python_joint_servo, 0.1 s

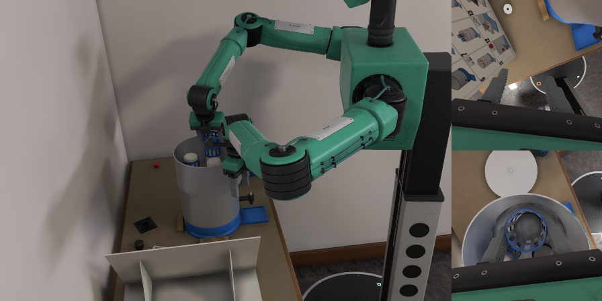R joints 102 4 -111 82 -80 93 -14, 587 -6 343, -2 -37 -93, -100 5 0, 57. L joints 94 55 -105 125 -94 79 -132, 465 231 308, 0 -1 -100, -38 -93 1, 58. Torso joints 814. Base. Camera 307 1423 1150, 14 -85 -51, -99 -12 -6
right.servo_j([1.775, 0.076, -1.942, 1.429, -1.401, 1.628, -0.239])
right.gripper.move(0.057)
left.servo_j([1.647, 0.955, -1.826, 2.177, -1.647, 1.382, -2.303])
left.gripper.move(0.058)
torso.move(0.814)
base.move(0.000, 0.000, 0.000)

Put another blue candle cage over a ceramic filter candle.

right.servo_j([1.732, 0.067, -1.966, 1.418, -1.435, 1.592, -0.231])
right.gripper.move(0.047)
